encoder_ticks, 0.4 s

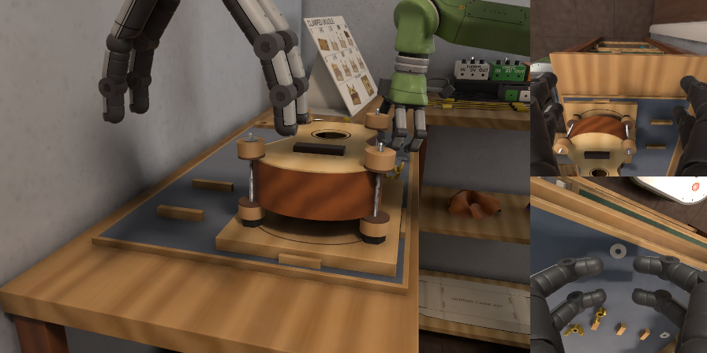R joints -2 -40 41 98 145 114 31, 346 -179 31, 10 4 -99, -39 92 0, 26, tips 18 -21 131, 18 21 131, -18 21 130, -18 -21 131. L joints 26 -5 72 50 71 -160 -136, 478 396 220, 0 0 -100, 100 0 0, 126, tips 18 71 147, 18 -71 147, -18 -71 147, -18 71 147. Torso joints 779. Base. Camera 324 726 293, 28 -90 -34, -95 -30 0
2028,1595,2518,3157,3693,3348,2402,26,18,-21,131,18,21,131,-18,21,130,-18,-21,131,2348,1997,2863,2616,2851,224,503,126,18,71,147,18,-71,147,-18,-71,147,-18,71,147,779,0,0,2048

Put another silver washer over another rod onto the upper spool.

2026,1605,2497,3148,3709,3318,2418,26,18,-21,131,18,22,131,-18,21,130,-18,-21,131,2348,1997,2863,2616,2851,224,503,126,18,71,147,18,-71,147,-18,-71,147,-18,70,147,779,0,0,2048
